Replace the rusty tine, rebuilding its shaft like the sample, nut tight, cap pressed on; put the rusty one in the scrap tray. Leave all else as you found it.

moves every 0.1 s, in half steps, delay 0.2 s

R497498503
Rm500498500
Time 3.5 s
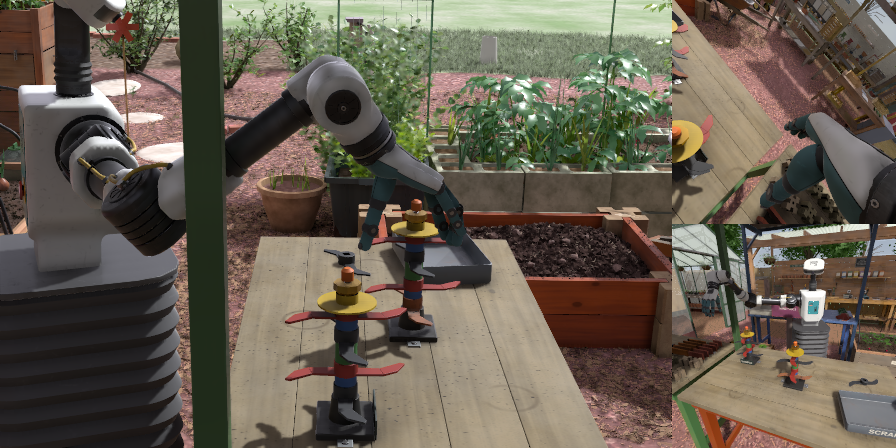C518 R524605563500600500594500534096t515488623i521606624m504606625r487607622l472604602e437598572

Ri498500500m500481499r500489501l500498501
Ri496500500m500456485r500458494l502476507
Ri495500500m502445462r502437467l506446496
Rm502459456r503449447l507439468
Ri498500500m502482469r502477457l505461455
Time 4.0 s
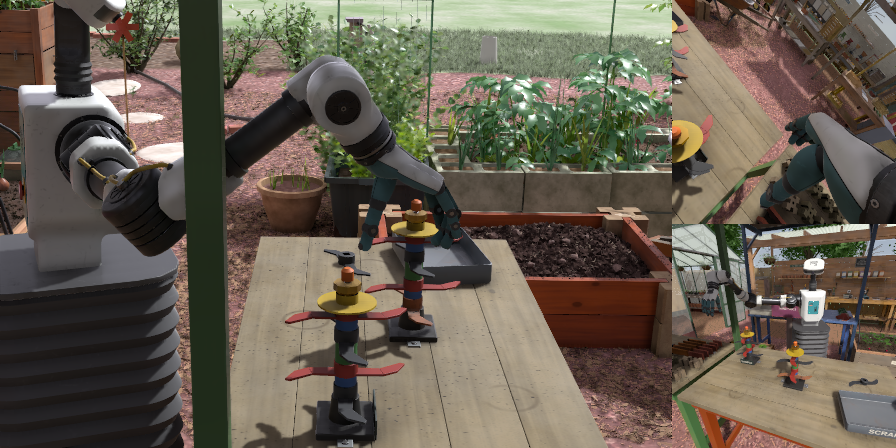C518 R524605562500600500594500534086t515488623i518605624m504572617r487577620l473589608e437598572

Rl501489465
Rm500499494r500500496l500500486
Rt500501500i500499500m500500495r500501495l500501493
Rt500512501i500489501e492490497
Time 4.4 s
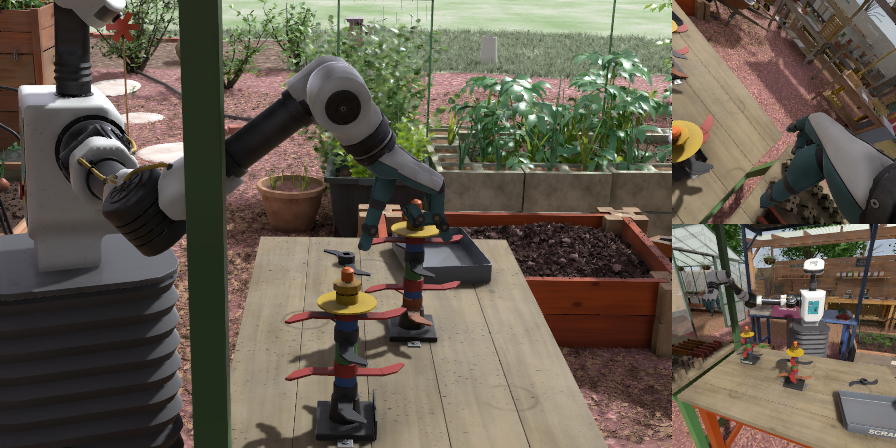C518 R524605562500600500594500534071t515488623i516605624m506543578r490540571l478538564e437598572

R496496504t500514501i500488501e480470494
R496494504t500515501i500485501e479466493
Rt500513500i500486500
Rt500513500i500487500
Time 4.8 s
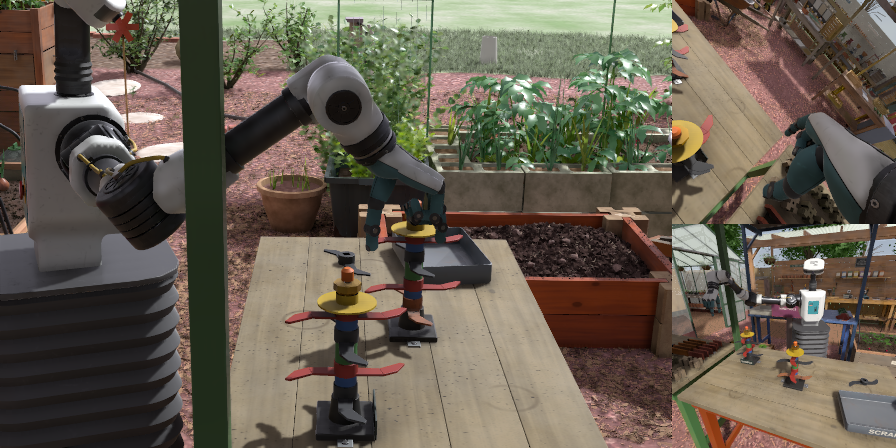C518 R524605562500600500594500534054t515500624i516594625m506543574r490540566l478539559e435596571

Rt500513500i500488500
Rt500512500i500488500
Rt500509500i500495500
Rt500502500i500495500
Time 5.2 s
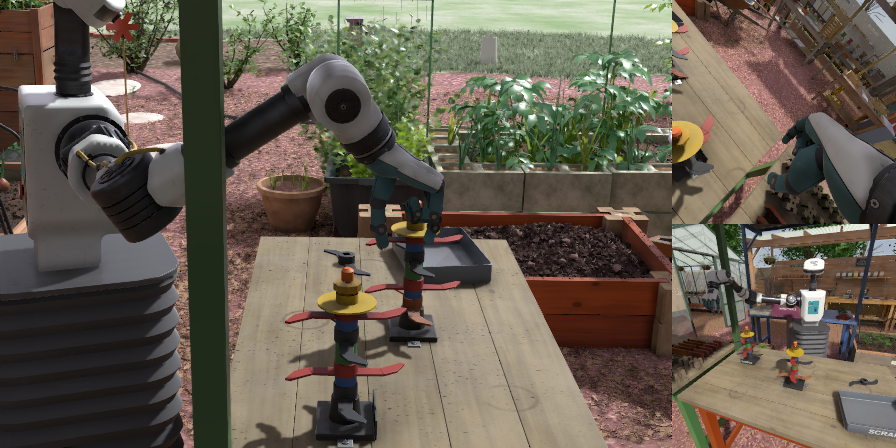C518 R524604563500600500594500534030t515515624i516577625m506543574r490540566l478539559e434593571

Rt500502500i499498500
R496490501t500506499i500492499r500500499e497488500
R496476501t500502500i500499500r501500500e490464498
R496456501t501509498i501491498m500500499r500500499e484436498
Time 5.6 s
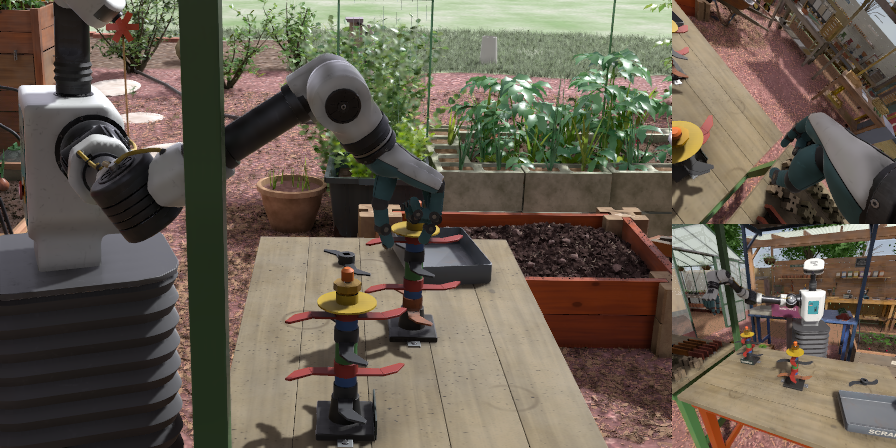C518 R524604563500600500594500534021t515521624i515571625m506543574r490540566l478539559e434593571

R496444504t500498500i500502500m500500501r500500501e480408500
R497434503m500500501r499500500e479388504
R497436503i499505501e486396505
R500442503e493418504
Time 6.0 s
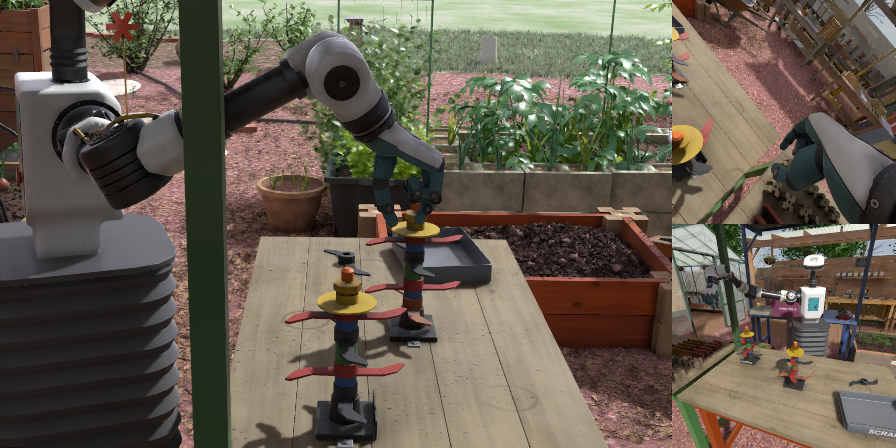C518 R524596562500600500594500534014t516526624i516567625m506543574r490540566l478539559e431582571

R501452504e499442501
R500452503e499444501
R500452503r501500500e500446503
R499458504e501460499
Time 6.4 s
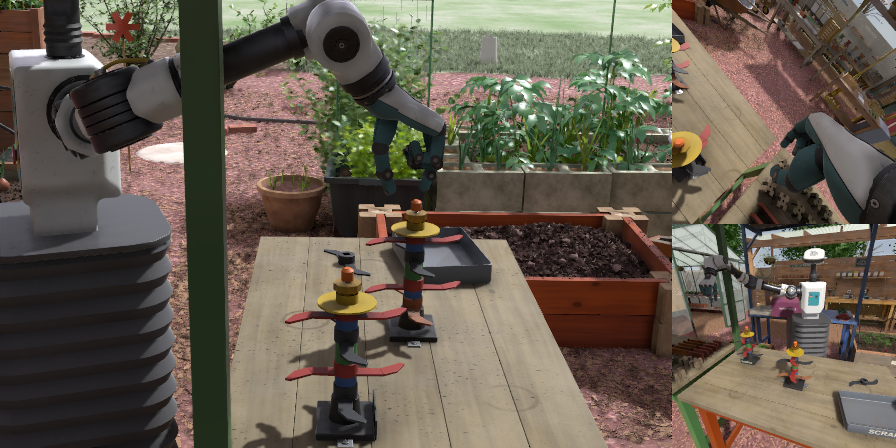C518 R524585562500600500594500534019t515523624i515571625m506543575r490540566l478539559e429564572

R499470504e506484494
Re504498496
hold
hold
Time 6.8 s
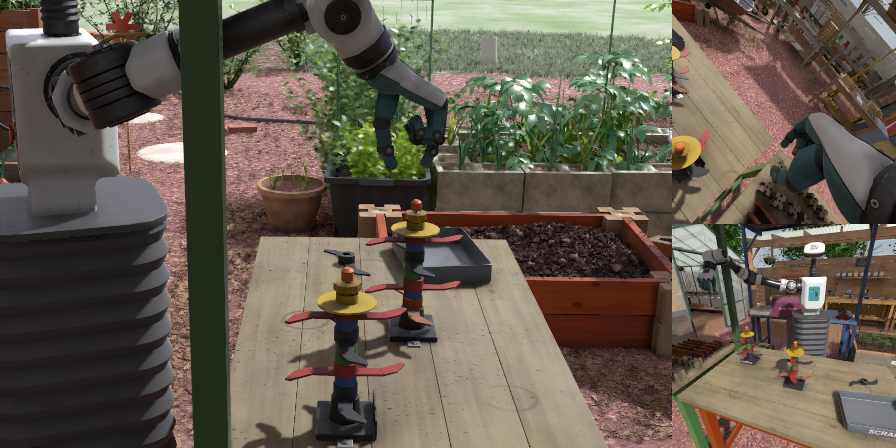C518 R524578562500600500594500533019t515523624i515571625m506543575r490540566l478539559e429556571

hold
hold
hold
B500503499
